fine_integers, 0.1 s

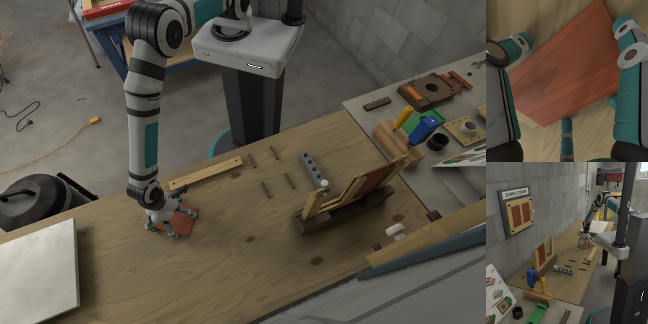R 668 2 17, 0 0 -100, 99 13 0, 126, tips 0 -72 147, 84 -28 147, 42 58 147, -41 56 147, -118 -38 124. Base. Camera 805 416 906, -43 -26 -86, -41 91 -7
66774,233,1713,-20726,-23581,-70,12582,0,-7166,14683,8436,-2813,14738,4209,5785,14666,-4104,5613,14653,-11796,-3802,12385,0,0,0

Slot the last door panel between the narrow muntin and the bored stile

67471,-2656,1604,-22609,-21786,-50,12659,0,-7176,14679,8436,-2613,14638,4227,5794,14665,-4174,5745,14655,-11834,-3791,12355,-1,-3,-1
